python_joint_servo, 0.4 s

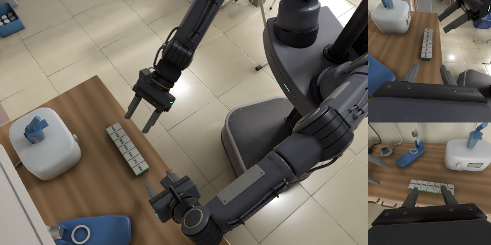R joints -20 62 4 70 -55 7 32, 706 96 107, 67 43 -61, 54 -84 0, 60. L joints 20 65 -4 34 36 80 78, 690 281 96, 24 -73 -64, -95 -31 0, 56. Torso joints 533. Camera 714 520 877, -16 -44 -88, -96 30 2
right.servo_j([-0.344, 1.083, 0.063, 1.216, -0.965, 0.127, 0.563])
right.gripper.move(0.060)
left.servo_j([0.346, 1.130, -0.072, 0.587, 0.622, 1.397, 1.359])
left.gripper.move(0.056)
torso.move(0.533)

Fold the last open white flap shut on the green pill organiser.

finish()
